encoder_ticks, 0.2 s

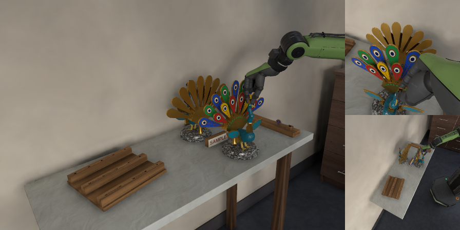R joints -19 28 119 -68 70, 396 -304 998, 19 20 -96, 67 -74 -2, 0, tips 15 39 124, 16 57 125, 7 45 64, -10 42 56. Torso joints 927. Base. Camera 482 633 1317, 19 -91 -37, -98 -18 -6
1829,2362,3405,1275,2848,0,15,39,124,16,57,125,7,45,64,-10,42,56,927,0,0,2048

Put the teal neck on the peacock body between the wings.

1829,2361,3403,1273,2849,1,16,53,119,18,44,120,7,45,63,-10,42,56,927,0,0,2048
